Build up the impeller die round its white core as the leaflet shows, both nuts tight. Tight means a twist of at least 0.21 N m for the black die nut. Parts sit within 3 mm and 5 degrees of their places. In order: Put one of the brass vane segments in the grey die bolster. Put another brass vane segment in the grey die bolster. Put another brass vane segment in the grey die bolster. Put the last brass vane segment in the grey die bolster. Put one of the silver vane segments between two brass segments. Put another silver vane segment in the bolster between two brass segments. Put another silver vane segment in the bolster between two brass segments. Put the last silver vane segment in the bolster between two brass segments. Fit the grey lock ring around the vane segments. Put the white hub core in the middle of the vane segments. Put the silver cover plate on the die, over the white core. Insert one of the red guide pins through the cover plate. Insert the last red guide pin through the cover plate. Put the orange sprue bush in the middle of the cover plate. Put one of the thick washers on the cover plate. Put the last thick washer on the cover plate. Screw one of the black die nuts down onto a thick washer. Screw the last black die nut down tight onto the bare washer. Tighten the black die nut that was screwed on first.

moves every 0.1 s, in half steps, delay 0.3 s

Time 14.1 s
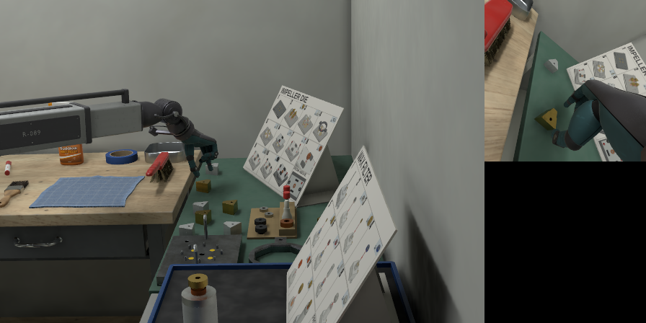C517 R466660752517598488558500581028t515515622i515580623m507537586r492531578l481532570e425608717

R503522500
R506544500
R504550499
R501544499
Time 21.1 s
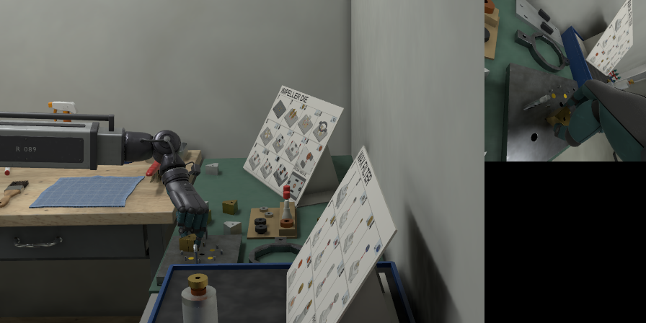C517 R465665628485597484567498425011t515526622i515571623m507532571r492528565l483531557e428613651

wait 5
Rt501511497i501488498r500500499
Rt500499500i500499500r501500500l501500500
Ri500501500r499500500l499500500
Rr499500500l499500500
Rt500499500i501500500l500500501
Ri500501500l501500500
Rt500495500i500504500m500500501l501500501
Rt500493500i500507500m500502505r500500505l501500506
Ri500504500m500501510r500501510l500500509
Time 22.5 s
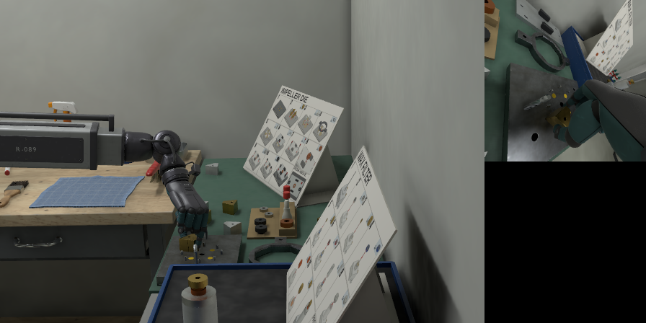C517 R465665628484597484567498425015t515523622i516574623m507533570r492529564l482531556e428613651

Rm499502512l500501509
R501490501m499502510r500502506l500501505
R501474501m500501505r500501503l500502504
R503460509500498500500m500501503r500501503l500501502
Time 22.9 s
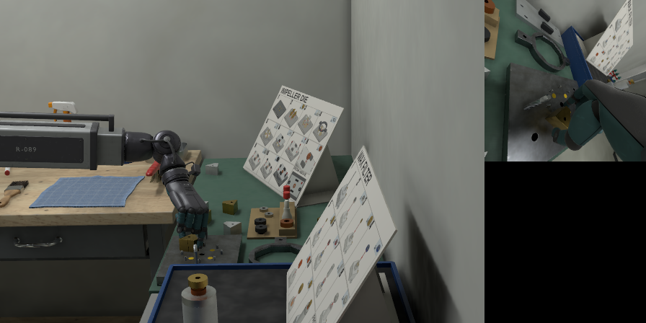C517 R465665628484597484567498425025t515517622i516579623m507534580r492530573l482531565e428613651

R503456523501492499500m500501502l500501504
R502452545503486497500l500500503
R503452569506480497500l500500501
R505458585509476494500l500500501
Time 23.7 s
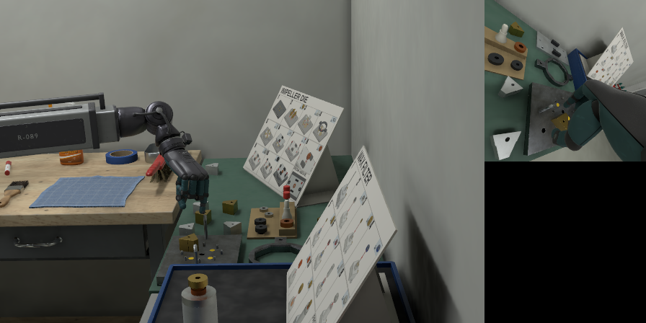C517 R466648648492599487580499440026t515516622i516579623m506536586r492531578l482532570e422598662

R506538592511472497500
R506550586511474497500
R506556578511476497500
R506554564509480497500
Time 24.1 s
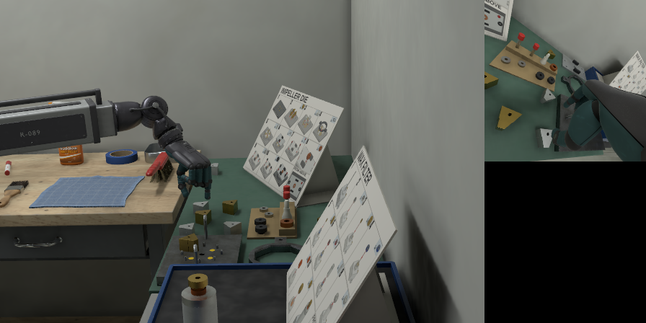C517 R467650667497600492590500457026t515516622i516579623m506536586r492531578l482532570e419599670

R504542547507486499500
R502528525
R501512510503498500500
hold
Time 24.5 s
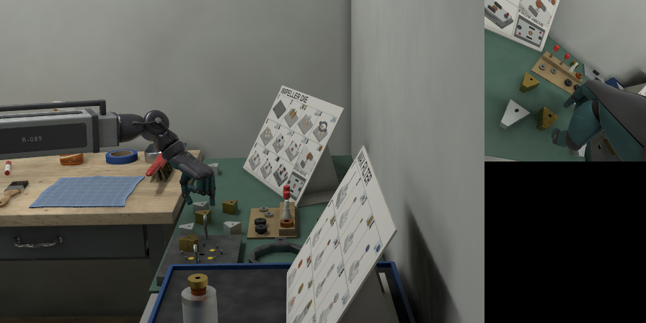C517 R468661684499600498596500473026t515516622i516579623m506536586r492531578l482532570e418609678

hold
hold
R501518499501498499500
R501534499
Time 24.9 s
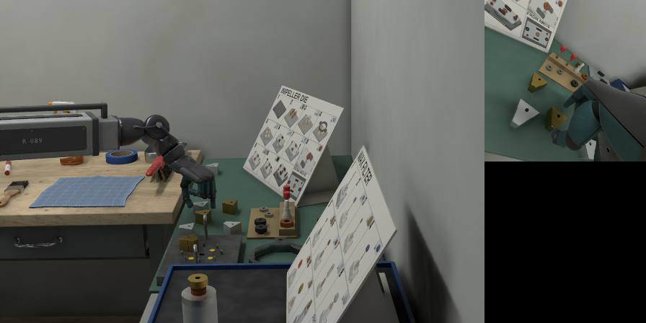C517 R468663685499600499596500474026t515516622i516579623m506536586r492531578l482532570e418610679

R500538500
R500532500
R501520499
hold
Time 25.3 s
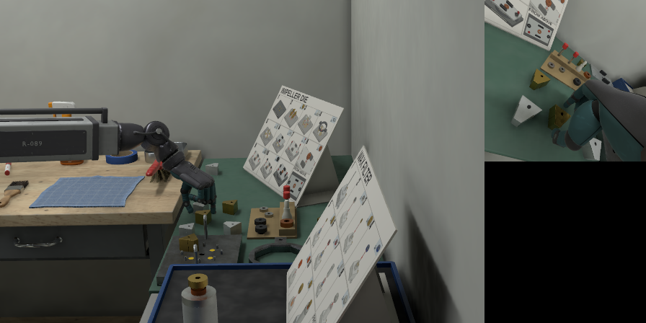C517 R468668685500600500597500474026t515516622i516579623m506536586r492531578l482532570e418615678

hold
hold
Rt500503500
Rt500504500i499499500
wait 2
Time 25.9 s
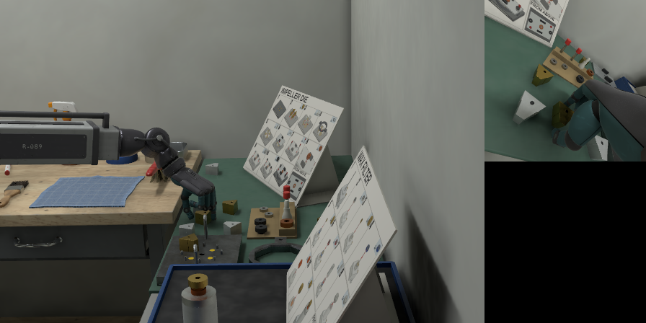C517 R468671685500600500597500474026t515516622i516579623m506536586r492531578l482532570e418617678

R501500501t500503500i500501500
hold
Rt500503500i500506500
Rt500504500
Rt500504500
Rt500500499
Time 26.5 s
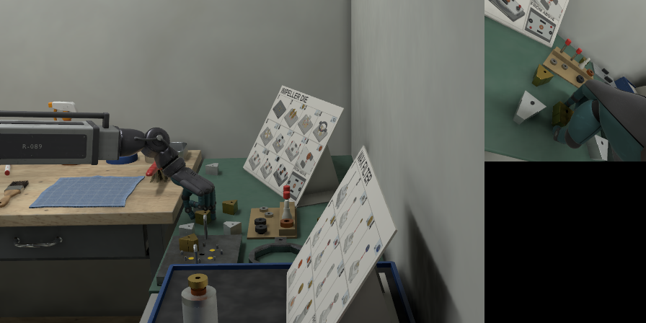C517 R468671685500600500597500474021t515522622i515579623m506536586r492531578l482532570e418617678

Rt500505498i500495500m500500499r500500499l501500500
Rt501512496i501487500m500498496r500499496l501499497
Rt502519494i502480499m500498496l502499496
Ri502483499m500498496r500499496l502499496
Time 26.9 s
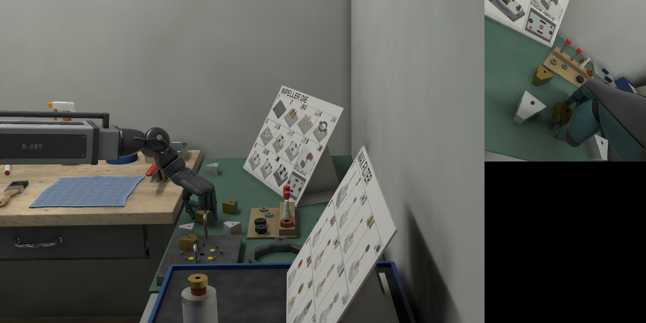C517 R468671685500600500597500474021t515524622i515584623m506536586r492531578l482532570e418617678

Rt502520495i502480497m500498496r500499496l502500496
Rt502522494i502478496m500499496r500499496l501499496
R501490499t502523493m500499496r500499496l501499496
R502474493501502499500m500499496r500499496l501499496
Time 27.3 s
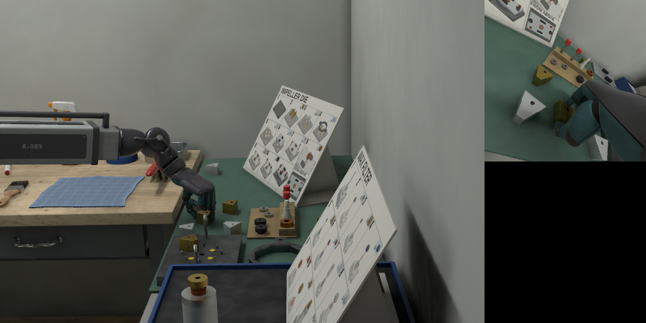C517 R468671685500600500597500474010t516529621i516575623m506534581r492530574l483531565e418617678

R505454479501506499500m500499496r500499496
R508436456500510500500m500499496r500499496l500500498
R511426439500514500500m500499496r500499496
R511426431500516500500
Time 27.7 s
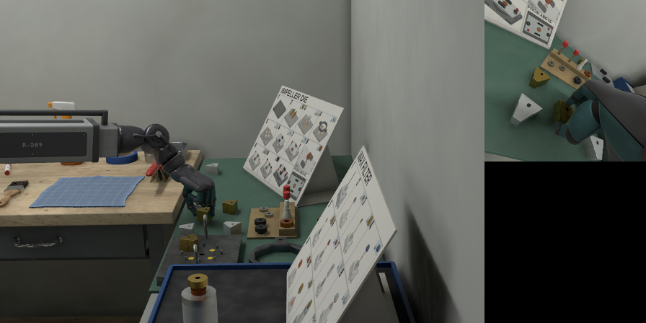C517 R468665683501600501596500472009t515530622i516575623m507532576r492529569l484530560e418612677

R511430422499518501500m500500497r500500497l500501499
R512440415499520501500
R514456405500524500500
R514474400499524499500
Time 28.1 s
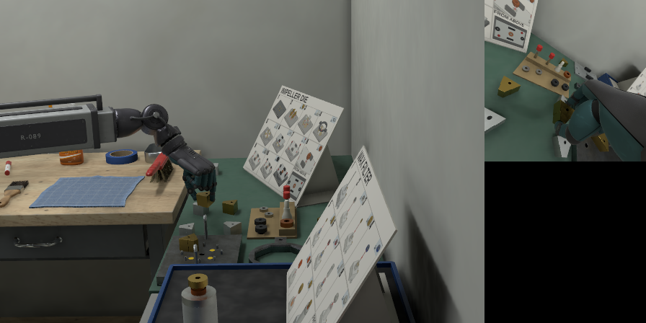C517 R470650668500600501592500461009t515530622i516575623m507532572r492528566l483530558e420600667

R515492398497524500500t503523491m500501499r499501498
R517510397499526501500
R515528398499526501500
R514542403497524500500
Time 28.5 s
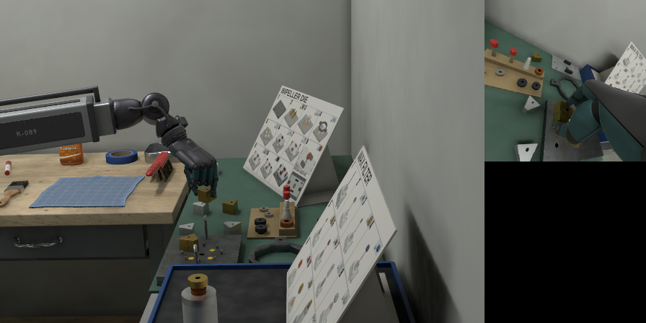C517 R473643647500600501584500446009t515530622i516575623m507532570r492528565l483531557e423595654

R514550411499522499500
R514554417499520499500
R511550431497518500500
R508540451497512500500
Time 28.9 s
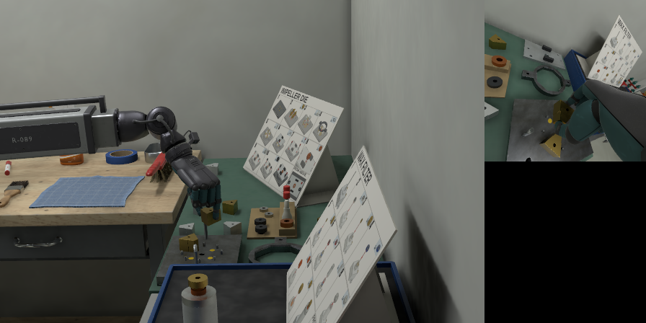C517 R476651626500600501573501432009t515530622i516575623m507533570r492529564l483531557e428601640

R505524470499508499500
R503510489
hold
hold
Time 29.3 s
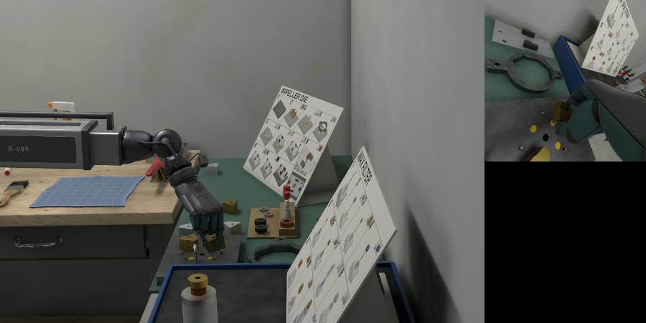C517 R477660614501600501566500425009t515530622i516575623m507533570r492529564l483531557e432608633

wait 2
R501498501499500501500
R500500503500500503500
R500504506500500503500
R498506507501502504500
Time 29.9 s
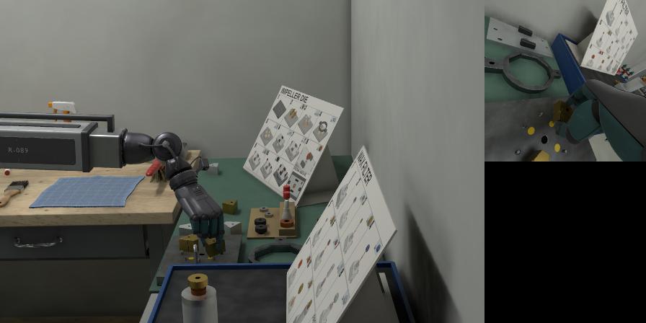C517 R477661613501600500565500424009t515530622i516575623m507533570r492529564l483531557e432609633

R498506507500502506500
R501506504
R501508501
R501510501
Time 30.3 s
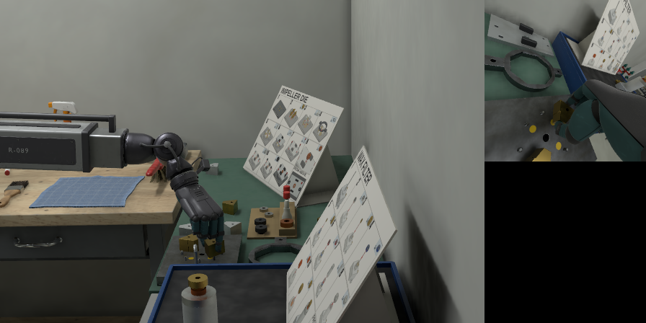C517 R477662614498600501565502424009t515530622i516575623m507533570r492529564l483531557e433609634

R501510501t504524491l501500500
R501510501
R501510501
hold
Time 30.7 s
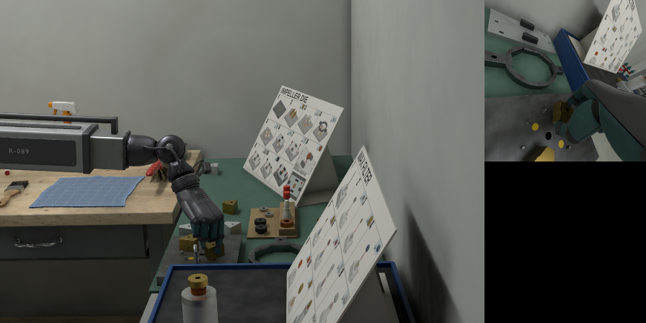C517 R477664615497600500565502424009t515530622i516575623m507533570r492529564l483531557e433611634

R501498501
hold
hold
hold
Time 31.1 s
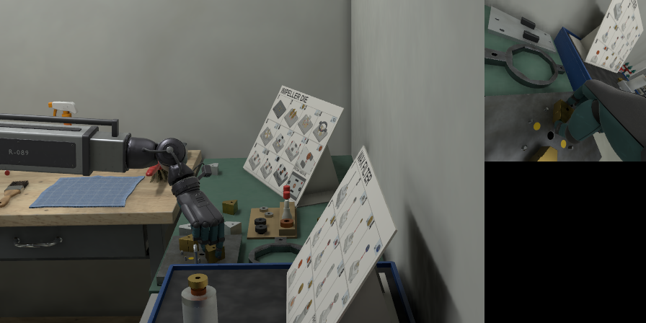C517 R477665615497600500565502424009t516530622i516576623m507533570r492529564l483531556e433612634

hold
hold
Rt502522491i501479496l500500501
R501502501t501511497i500490499r500500499
Rt501500500i501500500r501500500l501500500
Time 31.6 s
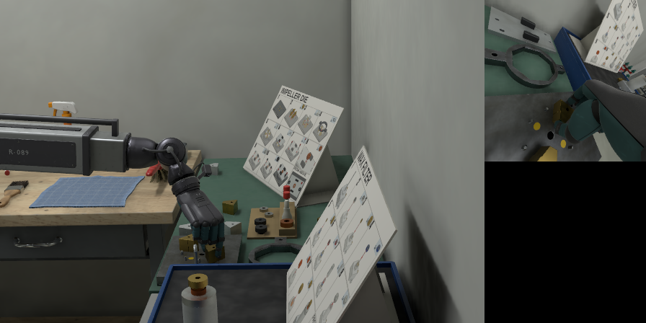C517 R477665615497600500565502424009t516530622i516576623m507533570r492529564l483531556e433612634

Rt500499500i501500500r500500499l501500500
Rt500499500i501500500r499500500
Rt500499500i501500500r499500500
Rt500499500i500501500
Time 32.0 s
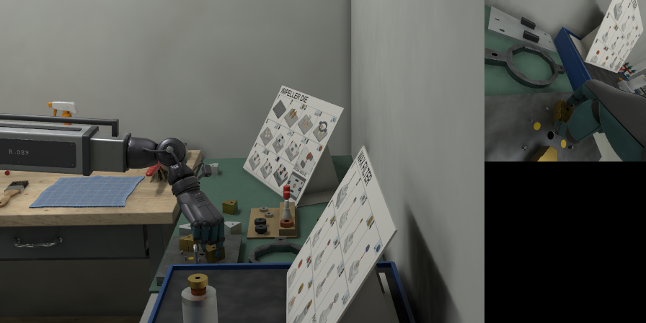C517 R477665615497600500565502424012t517528622i516578623m507533570r492529564l483531556e433612634

Rt500494500i500505500m500500502r500500501l500500502
Rt499489500i499506500m500501508r500501507l500499505
Ri499503500m500501511r500501506l500500508
Ri499499500m500502511l500501505
R503490497m500503508r500501503l500502508
R506474494i500497500r500501503
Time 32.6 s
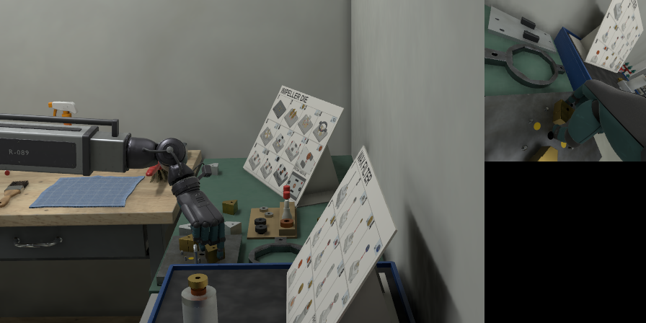C517 R477665615497600500565502424024t516519622i515584623m507533577r492529570l483530561e433612634

R516466502501500499500i500497500m500501503r500501503l500501506
R529468516501498499500r499501503l500501502
R546482533503496497500m500500502r499501503l500501502
R566494548503496494500i500499500l500501502
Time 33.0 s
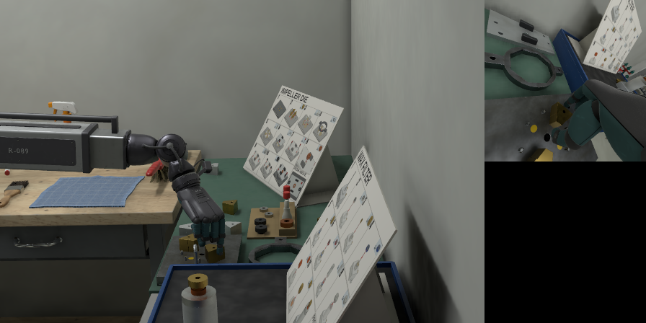C517 R478660614498600501565502424026t515517622i515580623m507536585r492531575l482532568e434608633

R577502556504496493500
R581504560504496493500
R581504558504496493500
R581504558504494493500
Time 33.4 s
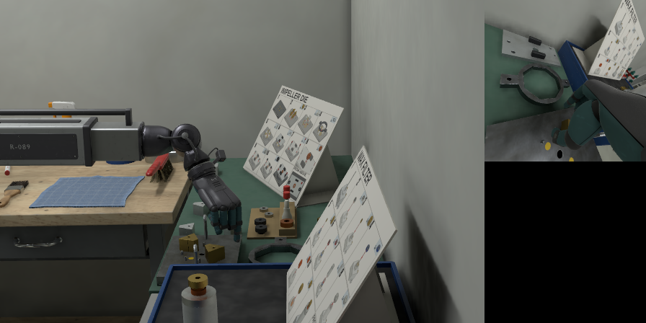C517 R491658624500600503567502426025t515517622i515579623m507536587r491532578l481532570e445606640

R581504558506494492500
R580504559507496493500
R580506559507496493500
R581504558506494492500
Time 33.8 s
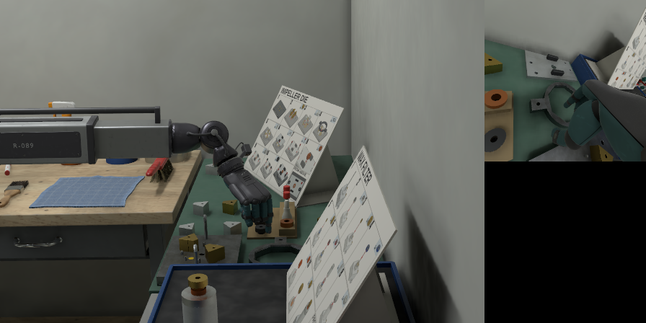C517 R507659635504600506569501428025t515517622i515579623m507536587r491532579l481532570e457607646

R581504558504494493500
R581506558504496493500
R578510558506496492500
R574512553507496493500
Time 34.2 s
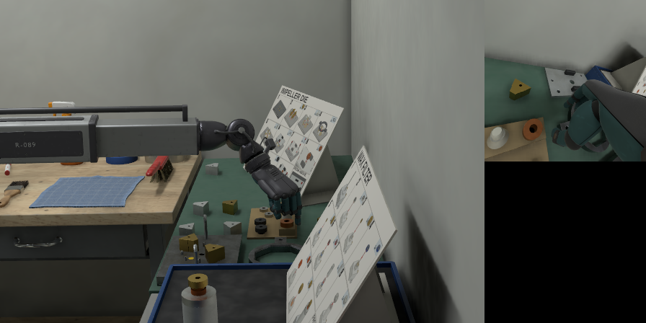C517 R527660649509599511572501431025t515517622i515579623m507536587r491532579l481532571e476609657

R560510545506496494500
R543508533
R524506519501498496500
R510504507
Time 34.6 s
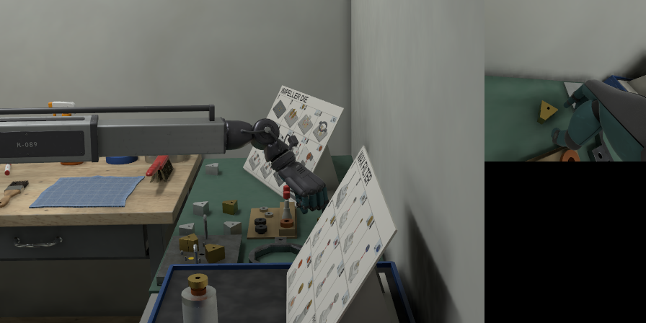C517 R543662661513598515574500433025t515517622i515579623m507536587r491532579l481532571e489612665

hold
hold
hold
hold
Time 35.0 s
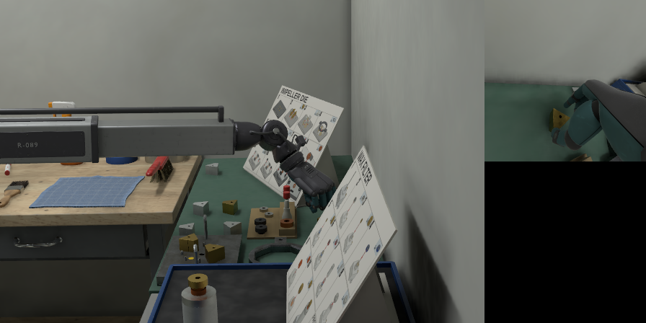C517 R546663664514598515575500434025t515517622i515579623m507536587r491532579l481532571e492613667

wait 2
R500514500500500503500
R499530501
R500534500
R500530500
R500518500
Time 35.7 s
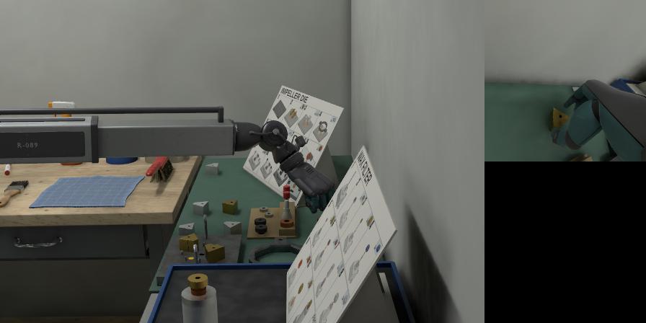C517 R546666663513598516575500434025t515517622i515579623m507536587r491532579l481532571e492616667

hold
hold
hold
hold
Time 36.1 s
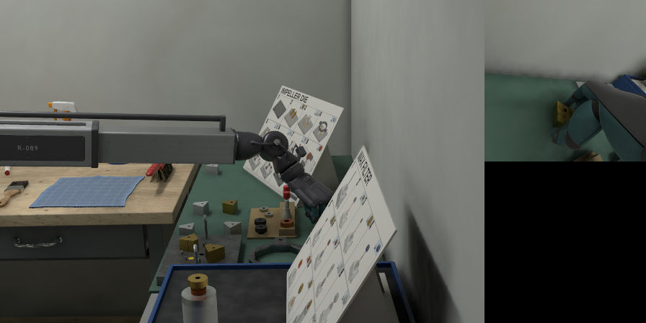C517 R546671663513598516575500434025t515517622i515579623m507536587r491532579l481532571e492619667

Rt500502500i500498500
Rt500503500i500496500
hold
Ri500495500
Rt500503500i500494500
Rt500504500i500494500
Rt500504500i500499500
Rt499505500
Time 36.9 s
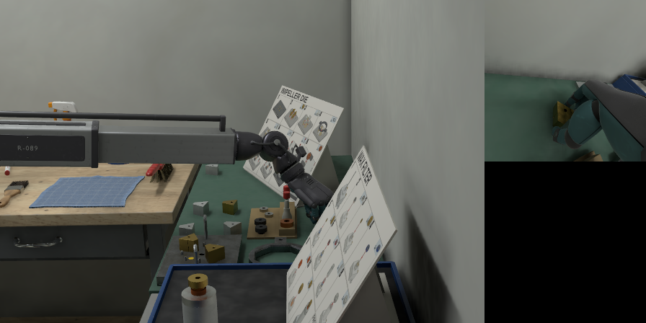C517 R546671663513598516575500434020t516520622i515574623m507536587r491532579l481532571e492619667

Rt500504499i501491499m500500499r500499499l501500500
Rt501511497i502482497m500499497r500499496l501499497
Rt501519494i503475495m500498496l502499496
Rt502522493i503476494m500498496r500499496
R496490499500502500500t502523492m500498496r500499496l502500496
R490474496500506500500m500498496r500499496l501499496
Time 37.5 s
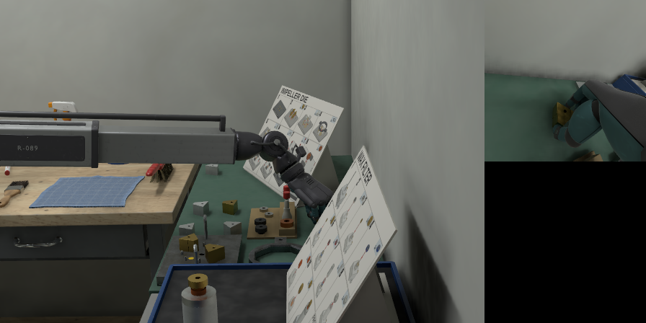C517 R546671663513598516575500434014t515523622i515569623m507535585r491531577l482532569e492619667

R471460484500516500500t502523493m500499496r500499496l501499496
R444454468500530500500t502522493m500499496r500499496l501500496
R426452458500542500500m500499496r500499496l501500496
R416456454500550500500m500499496r500499496
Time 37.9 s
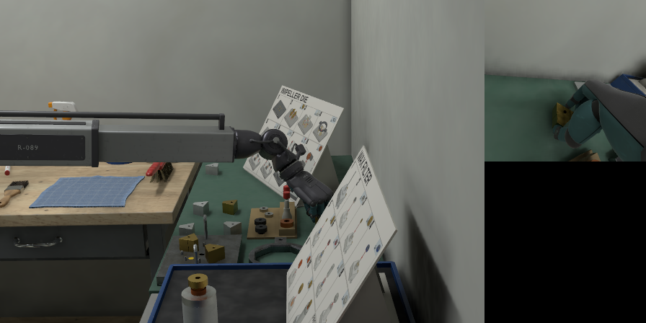C517 R544667663514598515572500431012t515523622i515568623m507533580r491530573l483531563e490615667

R412464449499554501500m500499496r500499496l500500498
R409470446499554501500m500500496r500500496l500500498
R407478448499556501500
R406486446500558503500m500500497r500500497
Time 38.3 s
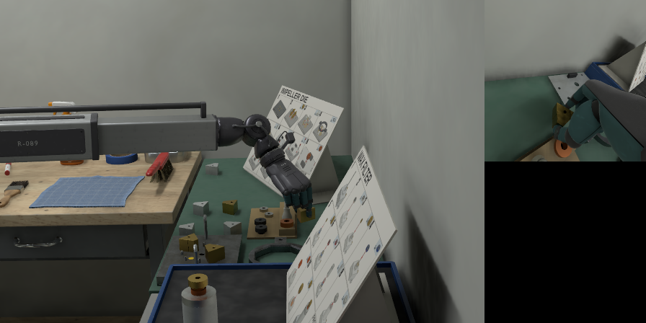C517 R528658653519598510546500411012t515523622i515568623m507532575r492529568l484530559e477607666

R407492448500556503500
R406496446499556501500
R405498445499558501500
R407498445500558503500
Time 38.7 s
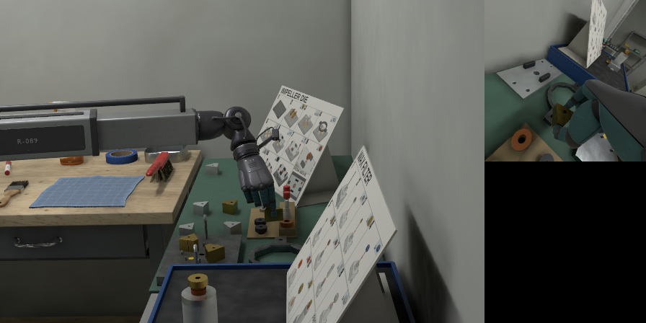C517 R508654641521598502506501400012t515523622i515568623m507532571r492528565l483531556e467604662

R407500445500558503500
R407500445500556503500
R407504448500556503500
R413514451500554503500
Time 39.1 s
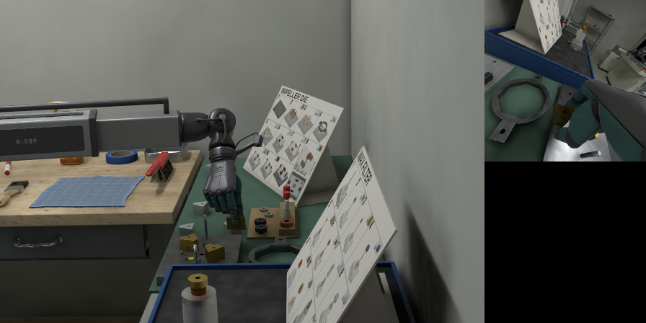C517 R487653629521598493465501406012t515523622i515568623m507532571r492528565l483531556e458604655

R433526460500542503500
R459534475500526503500
R482528490499514501500
R494514497
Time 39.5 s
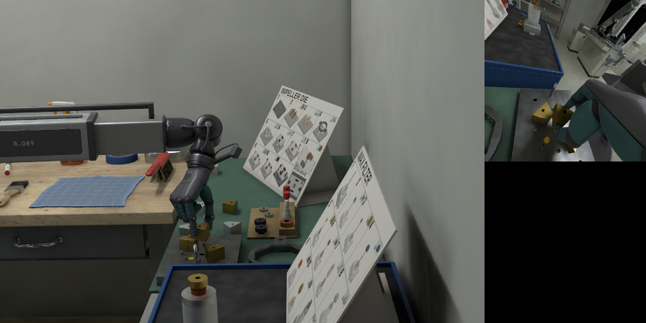C517 R468656618516598486431501428012t515523622i515568623m507532571r492528565l483531556e451607645

hold
hold
hold
hold
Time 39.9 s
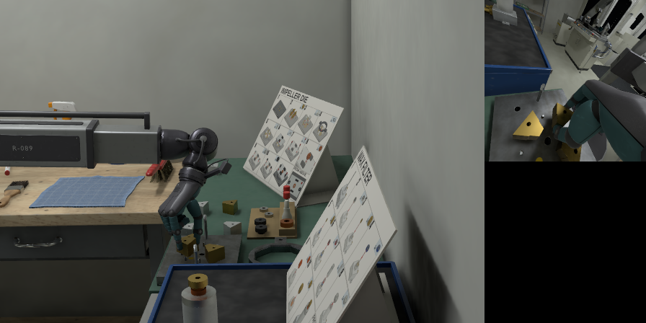C517 R464661615514598484425500434012t515523622i515568623m507532571r492528565l483531556e451610643

hold
R503498503
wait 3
R500500500
R497504497
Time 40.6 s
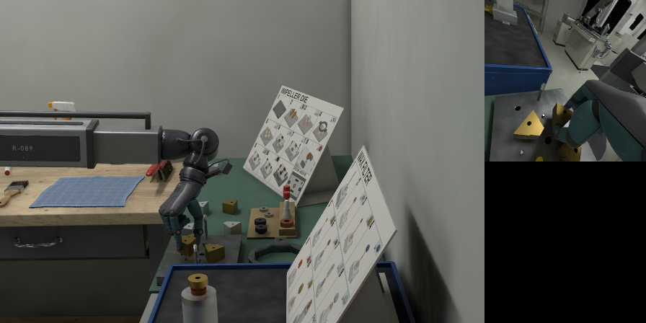C517 R464660615514598484425500434012t515523622i515568623m507532571r492528565l483531556e451610643

R499506496
R500508497
R501510501
R500510503
R501510501
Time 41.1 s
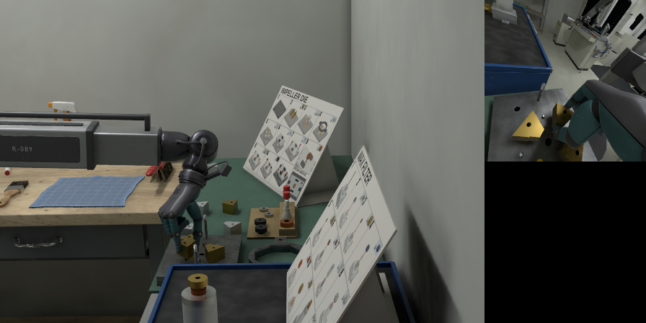C517 R464662615514598484425500434012t515523622i515568623m507532571r492528565l483531556e451612642

R501510501
R501506501
R501502501t503523492m500501499r500501498
hold
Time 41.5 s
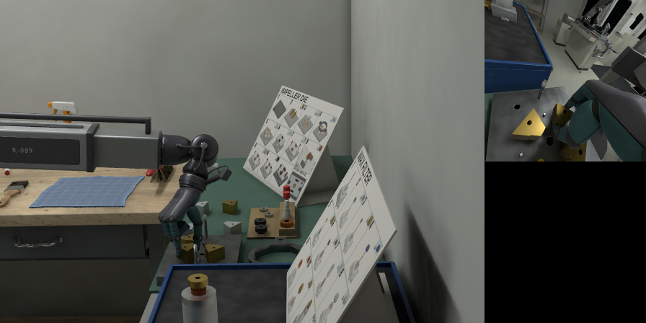C517 R464665615514598484425500434012t515523622i515568623m507532571r492528565l483531556e451614643

hold
R501502501t501512497i502488498r500500499
Rt500500501i500499500m500499501r500499500
Rt500499500i500501500
hold
Rt500500499i500501500
Rt500499500
Rt500495500i500505500r500500501l500500501
Rt500493500i500510500m500501503r500500503l500500506
Rt500496500i500508500m499502510r499502507l500499507
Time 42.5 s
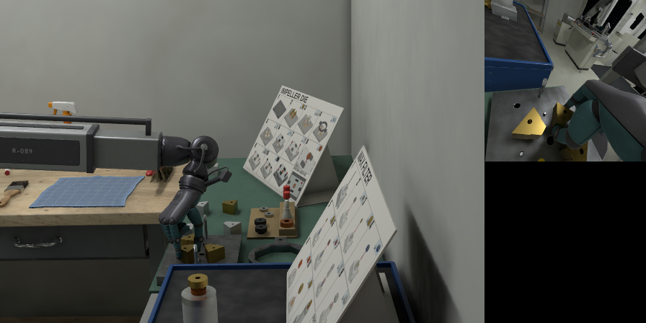C517 R464665615514598484425500434016t515521622i515570623m507532571r492528565l483530556e451614643

Rt500499500i500503500m499502509r499502506l500501509
Rt500501500m500501505r500501505l500501505
Rm500501503r500501503l500501503
Rt500501500m500501503r500501503l500501502
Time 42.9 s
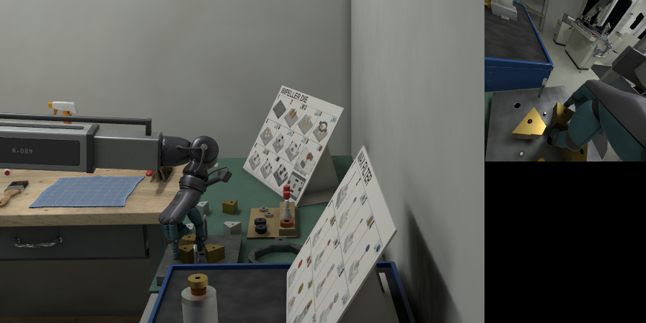C517 R464665615514598484425500434026t515515622i515579623m507533577r492529571l483530562e451614643

Rm500501503r500501503l500501502
Rm500501503l500501502
Rm500501503l500501504
Rm500501503
Rm500501503
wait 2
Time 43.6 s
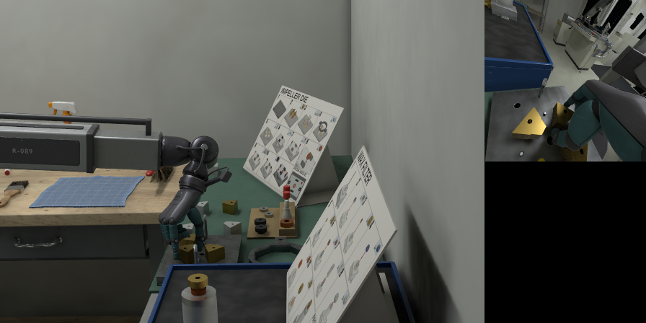C517 R464665615514598484425500434026t515516622i515578623m507535586r492531578l482532570e451614643

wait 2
R500490500
R500472500
R504460510501492501500
R508456528501480501500
R513454551501464504500
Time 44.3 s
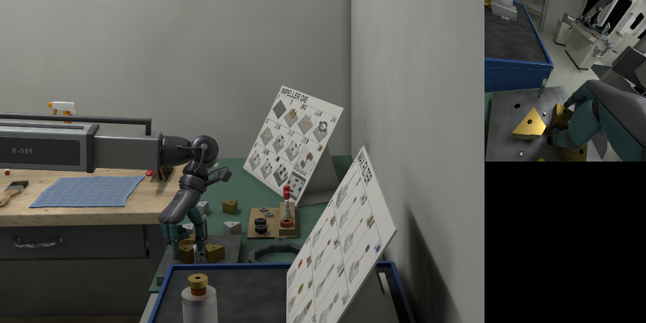C517 R463663615514598484425500434026t515516622i515578623m507536587r492531578l482532570e451612642

R520452572501448504500
R523454587503440506500
R523458592503436506500
R526468592503434506500
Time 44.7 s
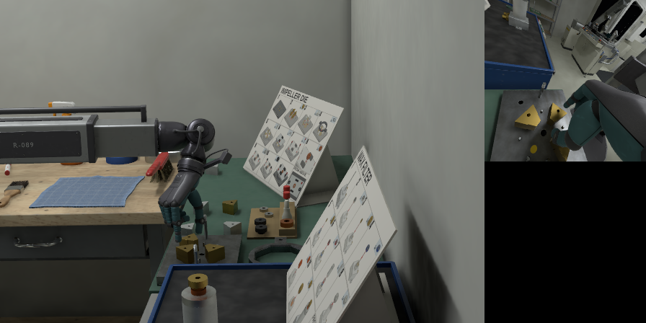C517 R465655621515598488436500423026t515516622i515578623m507536587r492531578l482532570e448605648

R526476592501432504500
R526484592500432506500
R526492595500432506500
R527498597500432506500
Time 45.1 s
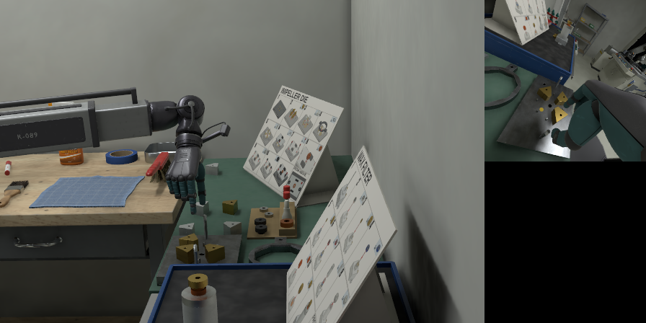C517 R471645643513599498485500401026t515516622i515578623m507536587r492531578l482532570e440596668

R526504595500432506500
R527514594500432506500
R527528594499434504500
R526538595497434503500
